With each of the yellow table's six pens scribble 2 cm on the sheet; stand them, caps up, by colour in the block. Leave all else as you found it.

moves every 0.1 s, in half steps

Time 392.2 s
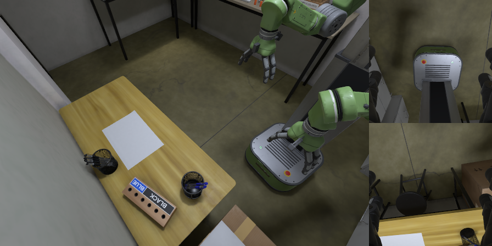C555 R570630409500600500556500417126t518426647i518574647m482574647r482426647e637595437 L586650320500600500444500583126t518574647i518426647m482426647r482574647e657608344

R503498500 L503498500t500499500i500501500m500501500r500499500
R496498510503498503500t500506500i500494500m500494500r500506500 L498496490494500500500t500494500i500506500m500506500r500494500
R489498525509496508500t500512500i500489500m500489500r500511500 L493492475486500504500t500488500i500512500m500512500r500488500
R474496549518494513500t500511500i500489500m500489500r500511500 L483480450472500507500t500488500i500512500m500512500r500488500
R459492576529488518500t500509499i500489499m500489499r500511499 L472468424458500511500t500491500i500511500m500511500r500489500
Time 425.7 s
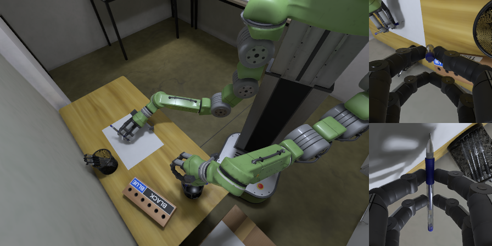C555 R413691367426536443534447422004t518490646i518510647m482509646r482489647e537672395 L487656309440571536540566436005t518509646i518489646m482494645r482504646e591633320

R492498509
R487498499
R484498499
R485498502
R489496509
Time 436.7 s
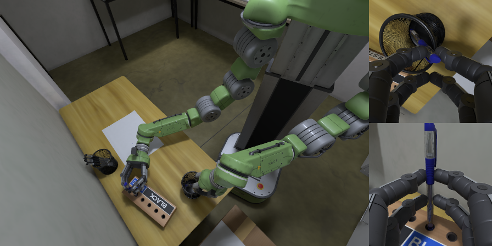C555 R441675296491500400400498509004t519490646i518510647m482509647r482490647e520663382 L509673296474596509591528469008t518512647i518489647m482493646r482506646e594630323

R501506501 L499490501
R503512500 L496478504
R504518501i501477488m501480490r501521489 L493466505
R503520503 L496452502
R501516501t500512495i501482492m501485493r501516493 L501440499
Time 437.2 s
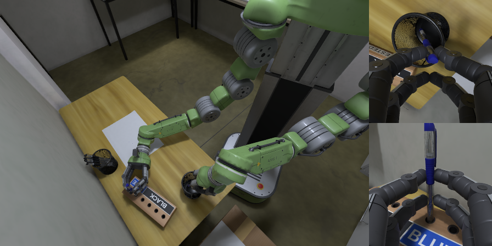C555 R441680296491500400400498509004t519490646i518510647m482509647r482490647e519663382 L507666296473596509591528469007t518512647i518489647m482493646r482506646e592625322

R503510500t500504498i500494497m500495498r500506498 L510430495
R503506500t500499500i500501500m500501500r500499500 L515422492
Rt500499500i500501500m500501500r500499500 L514420494
Rt500498500i500501500m500501500r500498500 L507424498502504504500e495462493
R502498504t500498500i500502500m500502500r500498500 L489432509502512513500e493476493
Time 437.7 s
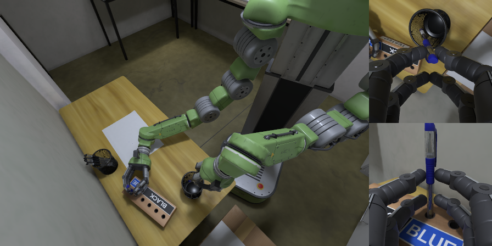C555 R441682296491500400400498509008t519488647i518513647m482511647r482488647e518663382 L509648295473596509590529468007t518512646i518489647m482493646r482506646e592614321

R503496508t500494500i500505500m500506500r500494500 L471446520504516520500e490488496
R505492518i500505500m500506500e503500503 L455474529506522527500e487512496
R507484528e511504512 L444504535506526532500
R512470538503500503500e521508516 L444536535504524531500
R518454543505500507500t500499500i500502500m500502500e529512518 L448558534503522530500e496534502
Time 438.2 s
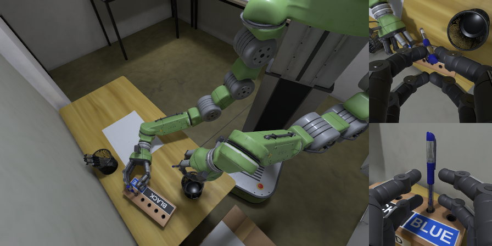C555 R442680301491500400400497509019t519482647i518517647m482517647r482482647e522664385 L497641302455587519575548454007t518512646i518489647m482493646r482506646e589620320

R527434538506500511500t500496500i500504500m500505500r500496500e515504511 L459564528503518527500e505562507
R536420535508502515500e542502516 L471562520501512523500
R545416530511502521500e546502515 L484550515499508516500i500508497m500505498r500495498
R551416530513500525500e543500512 L491530510499504510500r500494498
R558424534516500530500r500500499 L496514504t500496498
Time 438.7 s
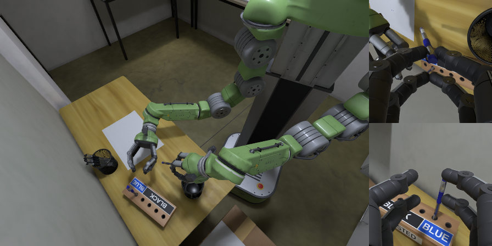C555 R452659312488509401403480510027t519478647i518521647m482522647r482478647e534665389 L487656308443577527557561446007t518512646i518489647m482493646r482505646e590631322

R566436538519498533500
R571456540522496536500 L503500500
R577480543523496537500
R577510543523496537500
R573534542522494536500
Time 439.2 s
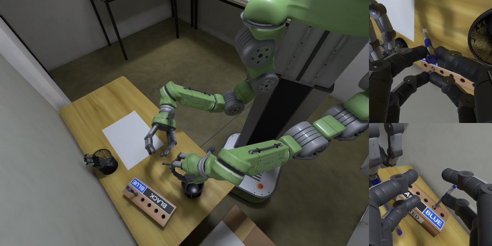C555 R470651323483524404415448502028t519478647i518522647m482522647r482479646e551665393 L487657308442577527557562446006t518511646i518489647m482493646r482505646e590632322

R564548534519492530500
R549552526517494523500
R533544517512494516500
R520528510506496508500
R512514505502498504500
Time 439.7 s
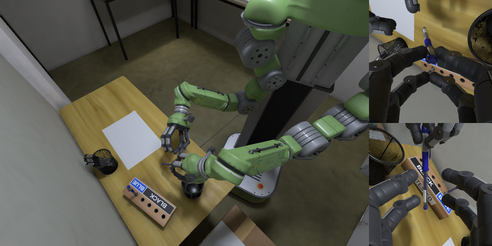C555 R482662330482533407427433491028t519478647i518522647m482522647r482478646e566666395 L487657308442577527557562446006t518511646i518489647m482493646r482505646e590632322

hold
hold
hold
hold
R501502493500500497500t500501499i500498499m500498499
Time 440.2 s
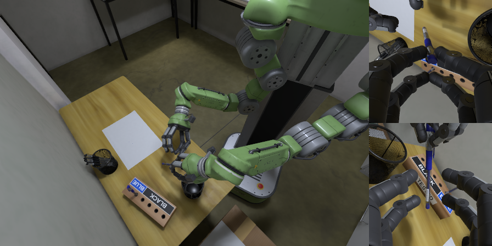C555 R482663330482533407427432490028t519478647i518522647m482522647r482478646e567666395 L487657308442577527557562446006t518511646i518489647m482493646r482505646e590632322

R499506483501502496500t500505499i500492498m500492498r500506499
R496512472500502494500t500503500i500497500m500497500r500502500
R495516463498502493500t500503499i500495499m500495499r500505499
R497516462500502494500t500509497i500488496m500488496r500512496
R497512468t500500501i500502500m500501500r500500501
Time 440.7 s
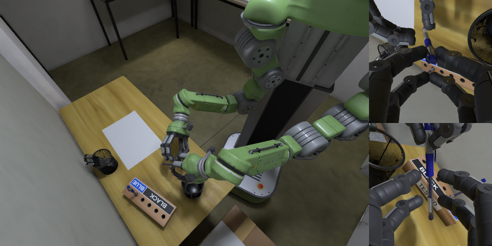C555 R481667322482534407423436491015t519483645i518514645m482515645r482484645e564667396 L487657308442577527557562446006t518511646i518489647m482493646r482505646e590632322

R498506479t500498501
R501504487t500498502i500503503m500503503r500497503
R503500494t500504500i500498501m500498501r500504500
R501498499r500505500
Rt500505500i500495500m500495500r500506500
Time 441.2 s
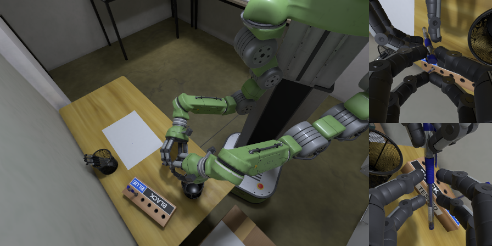C555 R480668318482534408423436492012t519486646i518514647m482514647r482487647e563668396 L487657308442577527557562446006t518511646i518489647m482493646r482505646e590632322

Rt500504500i500495500m500495500r500505500
Rt500504500i500495500m500495500r500505500
R503498500t500501499i500498499m500498499r500502499
Rt500506497i500491496m500491496r500510496
Rt500512494i500483491m500483491r500517491
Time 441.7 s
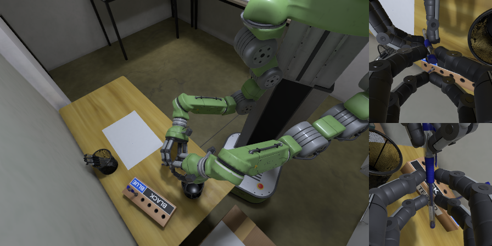C555 R480668318482534408423436492007t519488646i518512647m482512647r482490647e563668396 L487657308442577527557562446006t518511646i518489647m482493646r482505646e590632322

Rt500515493i500478489m500478489r500522488
Rm500479490r500521489
hold
Rr500520490
hold
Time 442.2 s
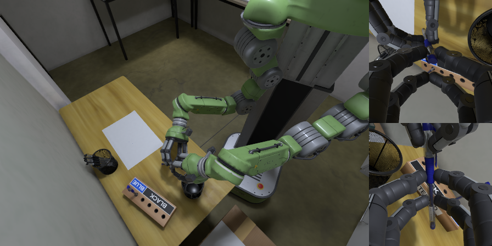C555 R480668318482534408423436492005t519490646i518510646m482510646r482491646e563668396 L487657308442577527557562446006t518511646i518489647m482493646r482505646e590632322

hold
hold
hold
hold
hold
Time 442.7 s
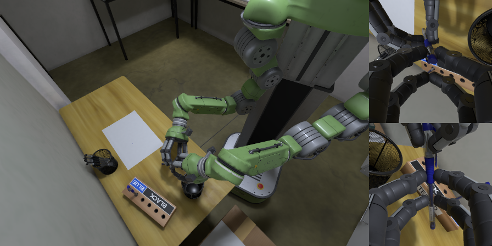C555 R480668318482534408423436492005t519490646i518510646m482510646r482491646e563668396 L487657308442577527557562446006t518511646i518489647m482493646r482505646e590632322

hold
hold
hold
hold
Li499508497
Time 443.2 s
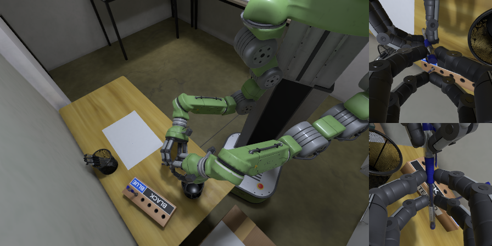C555 R480668318482534408423436492005t519490646i518510646m482510646r482491646e563668396 L487657308442577527557562446006t518511646i518489647m482493646r482505646e590632322

hold
hold
hold
L503496500500502500500t500498500i500504499m500503499r500497499
Lt500499500i500500501m500501500r500499500
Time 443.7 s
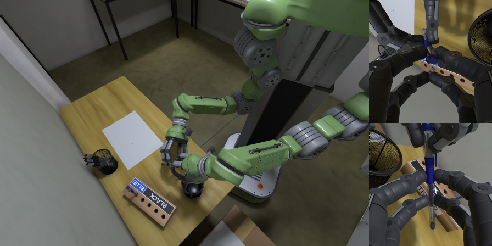C555 R480668318482534408423436492005t519490646i518511646m482510646r482491646e563668396 L487657308442577527557562446007t518512646i518489647m482493646r482505646e590632322

Lt500501500i500499500m500499500r500501500
L504498501t500502500i500499500m500498500r500502500
L503498503497504503500t500503500i500498499m500497500r500503500
L501498501495510506500t500503500i500497500m500497500r500503500
L501496501489516509500t500505500i500494500m500492500r500511500
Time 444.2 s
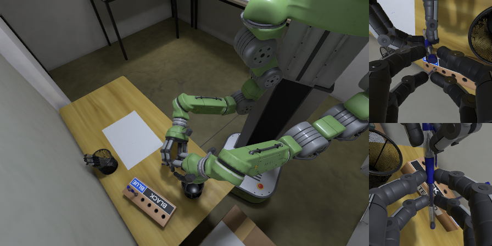C555 R480668318482534408423436492005t519490646i518510646m482510646r482491646e563668396 L487657308442577528554562442013t518515647i518487647m482490646r482508647e590632321

L500496503484522512500i500495500m500492500
L499496504482526514500t500502500
L499496504482528516500
L500496503482526516500
L500498503482526514500r500501500
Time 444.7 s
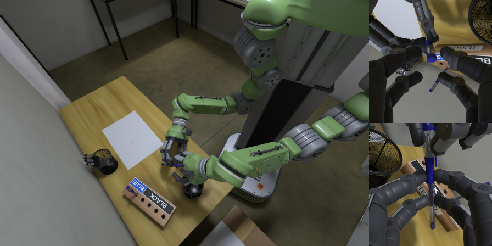C555 R480668318482534408423436492005t519490646i518510646m482510646r482491646e563668396 L486656309439573530530556423021t518518647i518482647m482482646r482518647e591635321

L500496503482526514500
L500498503482526516500
L502496504482528516500
L503496506482528514500
L503496506482526514500
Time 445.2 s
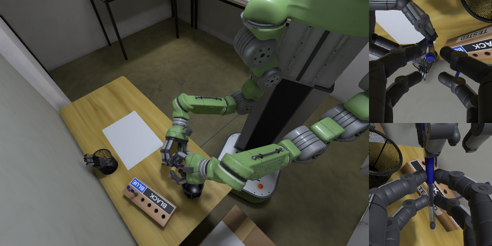C555 R480668318482534408423436492005t519490646i518510646m482510646r482491646e563668396 L486655310437570533501544410021t518518647i518482647m482482646r482518647e591637321

L503496503482524514500
L503498503488518511500
L503498503493512507500
L503498503496506504500
hold
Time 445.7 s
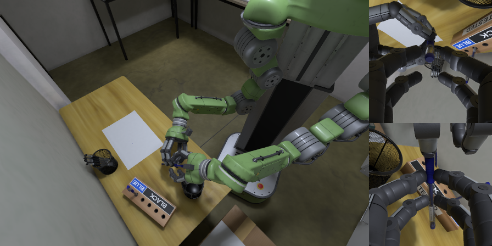C555 R480668318482534408423436492005t519490646i518510646m482510646r482491646e563668396 L486655311437569536484533407021t518518647i518482647m482482646r482518647e591638320

hold
L503498500507492495500
L503496497512486492500t500497500i500504500m500502500r500497500
L504496498510490495500t500495500i500506500m500505500r500495500
Lt500495500
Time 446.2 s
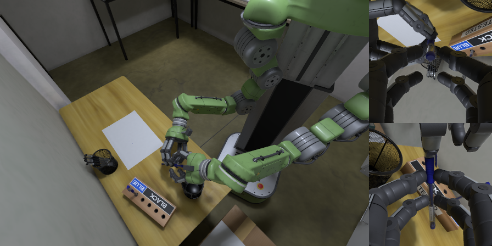C555 R480668318482534408423436492005t519490646i518510646m482510646r482491646e563668396 L486655310437569535491539408016t518516647i518484647m482483646r482517647e591637320

Lt500495500i500506499m500505500r500495500
L503496500t500495500i500506499m500505500r500495500
Lt500495500i500506500m500505500r500495500
Lt500500499i500501500m500505500r500495500
Lt500501499m500505500r500495500
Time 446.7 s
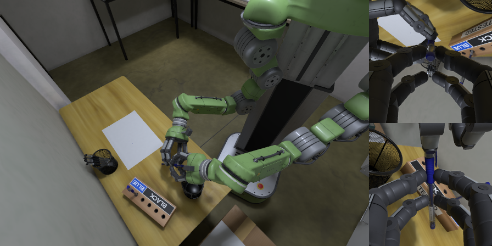C555 R480668318482534408423436492005t519490646i518511646m482510646r482491646e563668396 L486655310437569536491540409007t518511647i518488648m482490647r482510647e591637320

Lm500505500r500495500
Lt500494498i500509496m500505497r500494497
Lt500485494i500521490m500516491r500483491
Lt500478489i500531482m500526483r500473482
Lt500477488i500533480m500528482r500472481
Lr500473482
Li500532481
R501500501
R500502503
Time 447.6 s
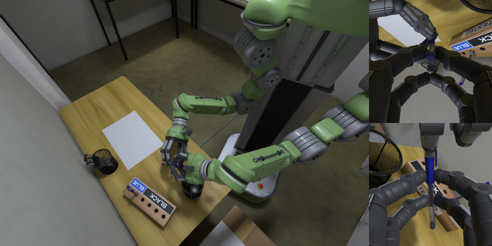C555 R480668318482534408423436492005t519490646i518511646m482510646r482491646e563668396 L486655310437569536491540409004t518510646i518490646m482495645r482505645e591637320

R496506504
R493508505
R492510506
R493508507
R495508506
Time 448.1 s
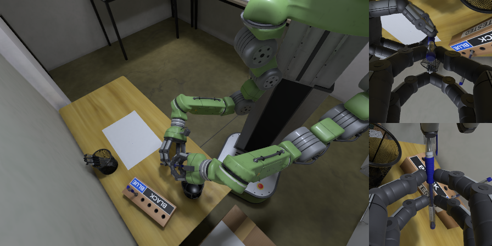C555 R478671319482534408423436491005t519490646i518510646m482510646r482491646e562668395 L486655310437569536491540409004t518510646i518490646m482495645r482505645e591637320

R497504503
hold
hold
R496502504 Lt500479489i500531482m500526484r500475484
R490508508 Lt500481490i500528484m500524486r500477486
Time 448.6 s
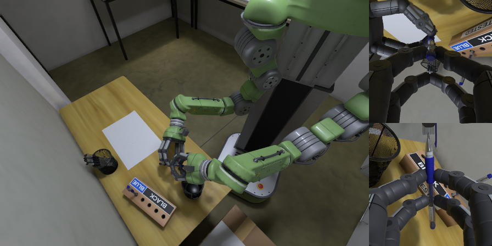C555 R476672320482534408423436492005t519490646i518510646m482510646r482491646e561668395 L486655310437569536491540409004t518510646i518490646m482495645r482505645e591637320

R485516511 Lt500482491i500527486m500522488r500479488
R481518512 Lt500483492i500526487m500521489
R478514518503500508500 Lt500484492i500525487m500520489r500481489
R474508525508500521500 Li500524488m500519490
R460506542513502536500 Lt500484493r500482490
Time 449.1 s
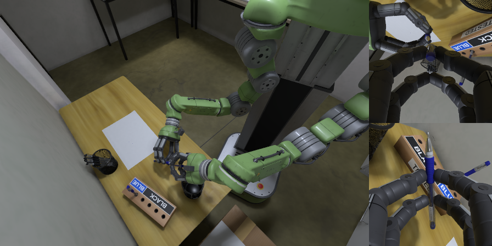C555 R469676325479535409431429489005t519490646i518510646m482510646r482491646e558669394 L486655310437569536491540409005t518510646i518490647m482494645r482505645e591637320

R445508555515504549500 Lt500485493i500523488
R437510561520504553500 Lm500518490
R435510563524504554500
R435510563528504555500 Li500523489
R435510563530504554500
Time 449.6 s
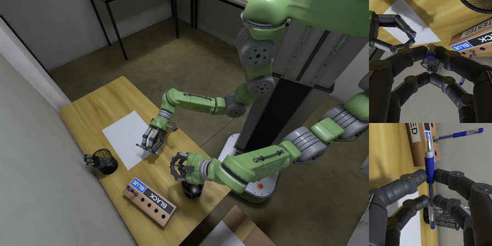C555 R452679340460537416468409475005t519490646i518510646m482510646r482491646e553671394 L486655310437569536491540409005t518511646i518490647m482494645r482505645e591637320

R435510563531504552500
R435510563532502551500
R434512564536502549500
R432512563538504548500
R434510561539504546500
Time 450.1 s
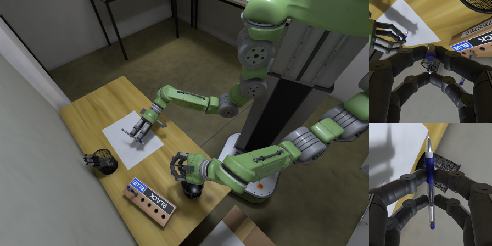C555 R433683358441538429510416447005t519490646i518510646m482510646r482491646e546672395 L486655310437569536491540409005t518511646i518490647m482494645r482505645e591637320

R435510563541504545500
R439514558540504539500
R446516551537504534500
R462522536525504523500
R480524519513504512500
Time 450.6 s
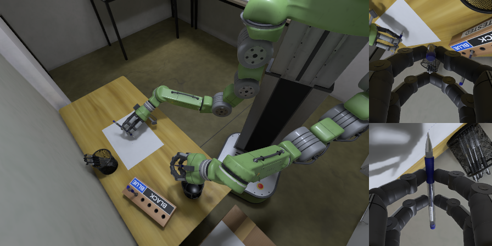C555 R416688373427537443533445423005t519490646i518510646m482510646r482491646e539672397 L486655310437569536491540409005t518511646i518490647m482494645r482505645e591637320

R489518506
R490510499
R490502502
R492498509
R494498513
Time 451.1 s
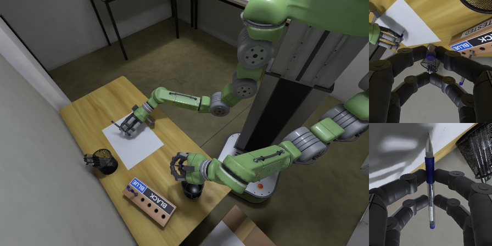C555 R413690374426537444533446422005t519490646i518511646m482510646r482491646e536672397 L486655310437569536491540409005t518511646i518490647m482494645r482505645e591637320

R495498514
R490498508
R486498498
R486500498t500514493r500519491
R486498504
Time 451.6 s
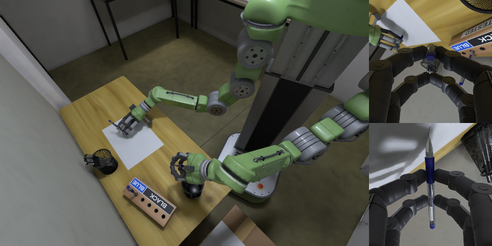C555 R409691375426537444533446422005t519490646i518511646m482510646r482491646e533671398 L486655310437569536491540409005t518511646i518490647m482494645r482505645e591637320

R489494509
R495490509
R504478501496500496500
R519470488490498491500
R542470468476498481500
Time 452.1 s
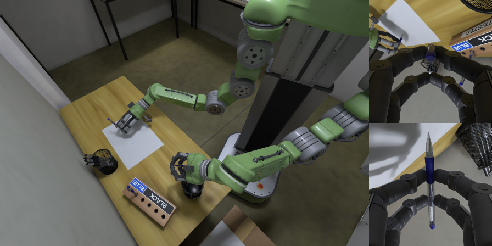C555 R411686374428537441530440426005t519490646i518510646m482510646r482491646e531670398 L486655310437569536491540409005t518511646i518490647m482494645r482505645e591637320

R563476449466498469500
R575480438461498462500
R579484434460498458500
R580484432461498457500
R580484435462496455500
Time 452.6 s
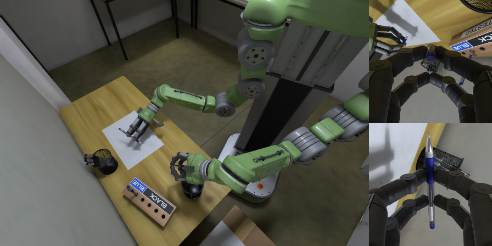C555 R429682359441538429505414449005t519490646i518510646m482510646r482491646e542671395 L486655310437569536491540409005t518511646i518490647m482494645r482505645e591637320

R582484434464496454500
R580484432466496451500
R580484432468496449500
R582484434470496449500
R582484434472496448500
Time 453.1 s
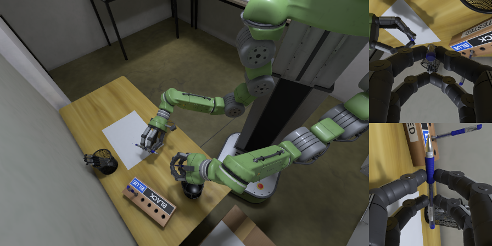C555 R454678338462538415459411479005t519490646i518510646m482510646r482491646e552670394 L486655310437569536491540409005t518511646i518490647m482494645r482505645e591637320

R580484432473496446500
R579484434477496447500
R575486438480496450500
R560488452485496460500
R541492467490498472500
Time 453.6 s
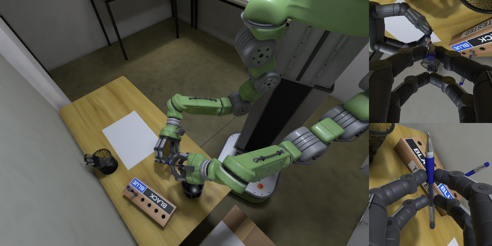C555 R472675323480535408425434491005t519490646i518510646m482510646r482491646e559668394 L486655310437569536491540409005t518511646i518490647m482494645r482505645e591637320

R522496485494498486500
hold
R503498500
R503498500500500500500
hold
L501500501t500487494i500520491m500515492r500485492
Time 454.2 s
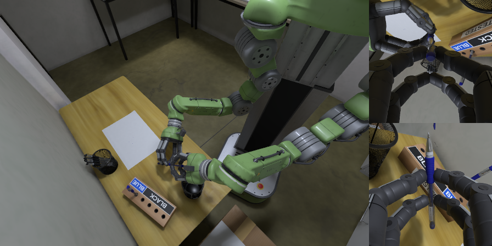C555 R474674321482534408423437492005t519490646i518510646m482510646r482491646e559668395 L486655310437569536491540409005t518511646i518490647m482494645r482505645e591637320

L499502504t500489496i500515494m500511495r500489495
L495506506499500499500t500492496i500512495m500508496r500492496
L490510508t500493497i500510496m500506497r500494497
L488514511t500494497i500509496m500505498r500496498
L486516512500500500500t500495498i500508497m500504499r500497499
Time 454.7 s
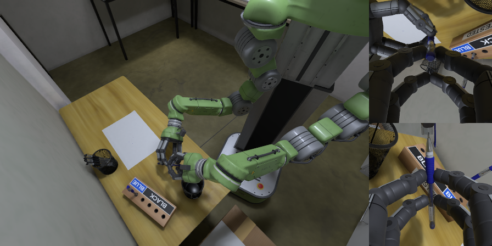C555 R474674321482534408423437492005t519490646i518510646m482510646r482491646e559668395 L483657312437569535492539408006t518511646i518489647m482494645r482506645e590637321

L486516509i500507497m500503499
L490512508t500496498i500506498m500502499r500497499
L495510506r500498499
Lt500496499m500502499
Li500505498
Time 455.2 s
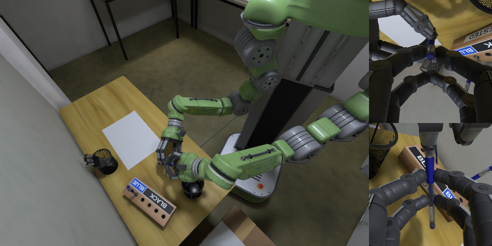C555 R474674321482534408423437492005t519490646i518510646m482510646r482491646e559668395 L480661313437569535492539408007t518512647i518489647m482493646r482507646e588637321

Lt500496499
hold
L501498501t500494497i500508497m500504498r500496498
L500500503t500488495i500518492m500514494r500486494
L500502503t500480490i500529484m500524486r500476486
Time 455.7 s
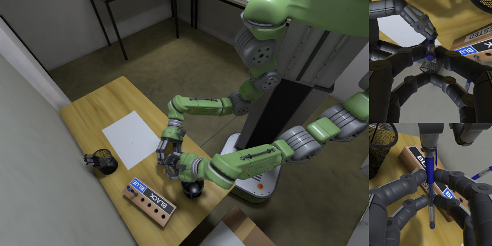C555 R474674321482534408423437492005t519490646i518510646m482510646r482491646e559668395 L480661314437569535492539408005t518511646i518489647m482494645r482506645e588637321

L497504503t500478488i500534480m500528483r500472482
L495508506t500478487
L493510507t500478488m500527483
L493512507i500533481
L492514509
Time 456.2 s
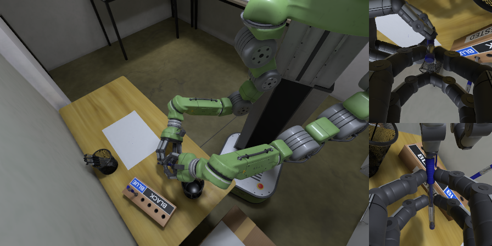C555 R474675322482535408423437492005t518490646i518511646m482510646r482491646e559668395 L478662314437570535492539408004t518509646i518489647m482495645r482505645e587637322

L491514510
L493512510
hold
Rt500513494r500521489
hold
L499510507t500484492i500526487m500521488r500479488
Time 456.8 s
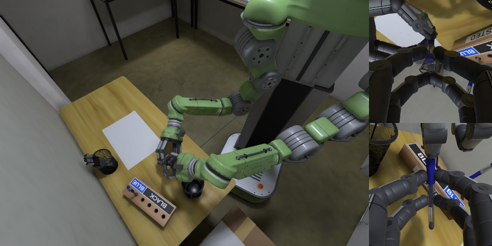C555 R473676322482535408422438492005t518490646i518511646m482510646r482491646e559668394 L478663314438570535492539408004t519509646i518490647m482495645r482505645e586637322

L504502504t500494498i500509497m500508497r500492497
L511494499t500501500i500500501m500499500r500501500
L508494500t500501500i500499500m500499500r500501500
L506496503t500501499i500498499m500498499r500501499
L508494500t500502499i500498499m500498499r500502499
